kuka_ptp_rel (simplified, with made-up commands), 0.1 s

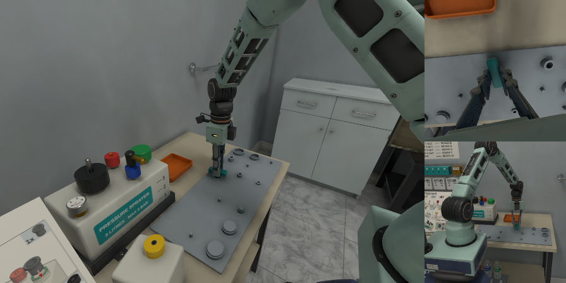R joints 15 43 -13 98 13 41 -43, 500 -212 804, -1 0 -100, 16 -99 0, 21. Torso joints 314. Base. Camera 224 315 1232, 44 -76 -47, -86 -51 3

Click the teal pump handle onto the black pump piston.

PTP_REL {A1 -0.13, A2 -0.45, A3 -0.10, A4 0.02, A5 -0.12, A6 0.41, A7 0.14}
GRIP(9.1)
